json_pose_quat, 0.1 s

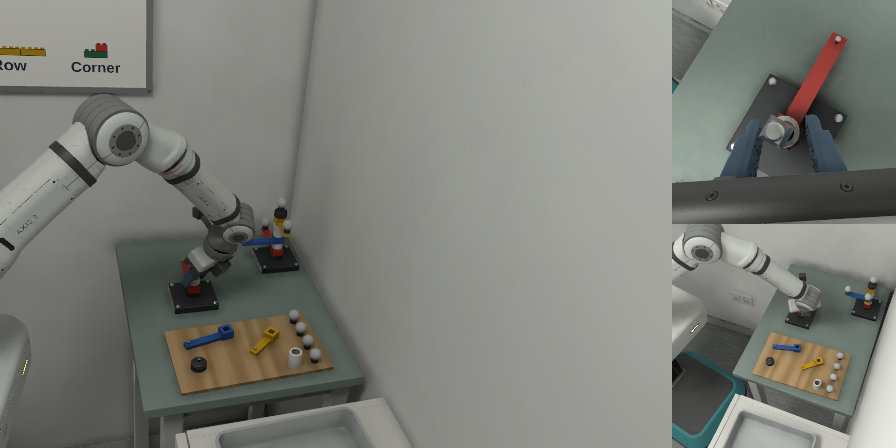R 476 398 63, -35 36 -86, 72 70 -1, 38. Camera 438 -899 968, 23 84 -49, 97 -18 14
{"arm": {"position": [0.476, 0.398, 0.063], "rotation": [0.241, -0.376, -0.890, -0.098], "gripper": 0.038}}

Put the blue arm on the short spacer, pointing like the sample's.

{"arm": {"position": [0.485, 0.389, 0.085]}}
